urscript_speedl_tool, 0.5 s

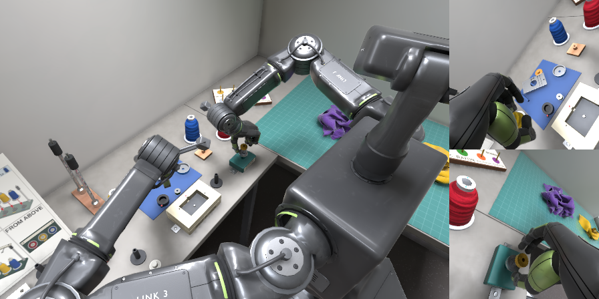R 77 691 674, 4 100 -1, 75 -2 66, 40, tips 15 20 124, 24 74 125, 6 75 125, -10 41 60, -22 40 55. L -155 592 455, -1 100 -1, 45 0 -89, 12, tips 17 -28 106, 17 -66 107, 7 -43 74, -10 -40 66, -22 -40 59. Base. Camera 782, 1 73 69, 100 -2 0

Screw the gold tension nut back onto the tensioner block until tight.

speedl(in_tool([0.000, 0.009, -0.001, 0.02, 0.06, 0.00]), a=5) # right
rq_move(148) # right
set_thumb([0.000, 0.000, 0.000]) # right
set_index([0.000, 0.000, 0.000]) # right
set_middle([0.000, 0.000, 0.000]) # right
set_ring([-0.001, 0.001, 0.008]) # right
set_little([-0.001, 0.001, 0.003]) # right
speedl(in_tool([0.000, 0.000, 0.000, 0.00, 0.00, 0.00]), a=5) # left
rq_move(223) # left
set_thumb([0.000, 0.000, 0.000]) # left
set_index([0.000, 0.000, 0.000]) # left
set_middle([0.000, 0.000, 0.000]) # left
set_ring([0.000, 0.000, 0.000]) # left
set_little([0.000, 0.000, 0.000]) # left
set_base([0.000, 0.000, 0.000])
